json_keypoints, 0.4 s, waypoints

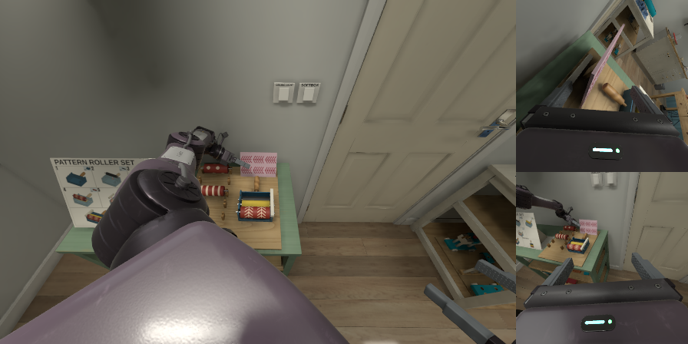R 406 -94 393, 31 85 -42, 94 -35 -2, 110. L 444 594 89, 61 -60 -51, -24 -76 61, 110. Base. Camera 104 63 739, 41 52 -75, 78 -63 0
{"right": {"points": [368.9, -196.1, 443.8, 345.6, -70.9, 394.6, 467.2, -116.8, 392.2]}, "left": {"points": [370.1, 666.1, 150.0, 428.2, 544.5, 128.3, 459.2, 642.9, 49.2]}, "base": [0.0, 0.0, 0.000]}

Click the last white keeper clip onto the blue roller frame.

{"right": {"points": [368.7, -196.1, 443.8, 345.5, -70.9, 394.7, 467.1, -116.8, 392.3]}, "left": {"points": [385.1, 644.1, 141.0, 446.3, 525.6, 111.9, 479.2, 630.9, 43.1]}}
